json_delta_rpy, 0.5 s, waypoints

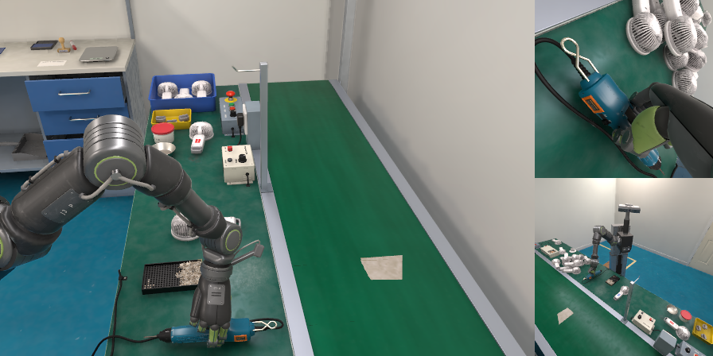R 249 -427 37, 12 31 -94, -85 -46 -26, 30, tips 16 37 111, 25 83 113, 7 82 114, -12 47 59, -25 44 54. Camera -324 -798 856, 77 33 -55, 40 -92 0

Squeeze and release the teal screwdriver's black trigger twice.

{"arm": {"position": {"x": -0.2, "y": -0.3, "z": 38.4}, "rotation": {"roll": -0.1, "pitch": 0.0, "yaw": 0.0}, "grip": 0.18, "thumb": {"thumb_x": 6.6, "thumb_y": 34.2, "thumb_z": -21.2}, "index": {"index_x": -1.2, "index_y": -12.4, "index_z": -0.3}, "middle": {"middle_x": -1.6, "middle_y": -27.7, "middle_z": -8.5}, "ring": {"ring_x": 0.0, "ring_y": 0.0, "ring_z": -3.2}, "little": {"little_x": 0.0, "little_y": 0.0, "little_z": -1.7}}}
